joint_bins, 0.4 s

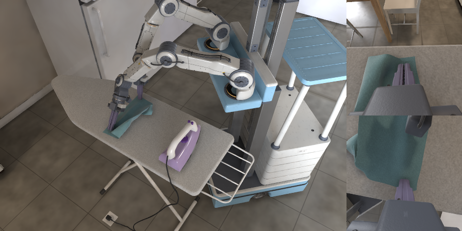R joints -10 49 106 27 18 -67, 729 -73 894, 13 16 -98, 79 -61 0, 0. L joints -21 72 64 -61 47 116, 900 114 896, 43 51 -74, 76 -65 0, 2. Torso joints 793. Camera 731 1100 2035, -10 -66 -75, -98 19 -3

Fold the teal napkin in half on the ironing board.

129 125 129 131 130 126 0 128 128 128 128 128 128 0 128
